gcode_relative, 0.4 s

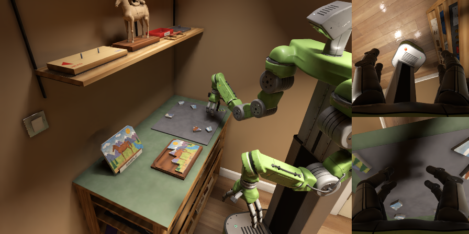R 210 -653 880, 4 -2 -100, 68 73 1, 67, tips 18 -42 146, 18 41 147, -18 41 146, -18 -41 146. L 357 180 909, 0 0 -100, 49 -87 0, 126, tips 18 74 147, 18 -74 147, -18 -74 147, -18 74 147. Base. Camera 714 683 1680, -14 -84 -52, -99 16 1

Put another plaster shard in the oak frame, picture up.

T1 G91 G1 X-70.5 Y-79.3 Z-1.4 A-0.3 B0.1 C-30.5 S67.2
T2 G91 G1 X-0.3 Y-0.1 Z0.2
